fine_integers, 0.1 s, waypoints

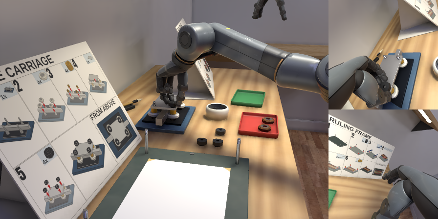R 529 -144 293, 0 0 -100, 100 0 0, 96, tips 17 -13 122, 29 106 123, 6 107 125, -18 107 121. L 534 415 82, -1 1 -100, -98 17 1, 25, tips 17 -26 123, 25 -67 125, 6 -67 125, -13 -40 66. Camera -95 1139 395, 64 -69 -34, -74 -68 0
52874,-14444,29307,-22209,-22210,4,9600,1685,-1270,12194,2906,10595,12350,560,10699,12461,-1797,10678,12108,53399,41507,8183,20170,-24065,-145,2502,1719,-2570,12323,2535,-6714,12473,560,-6730,12456,-1311,-4021,6647

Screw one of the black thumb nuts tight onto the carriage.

52793,-14457,29255,-22255,-22167,4,9600,1682,-1266,12195,2905,10594,12351,560,10697,12462,-1797,10676,12109,53255,41508,8206,20159,-24079,-146,794,1717,-2913,12326,2533,-6695,12382,560,-6331,12455,-1342,-3976,6487
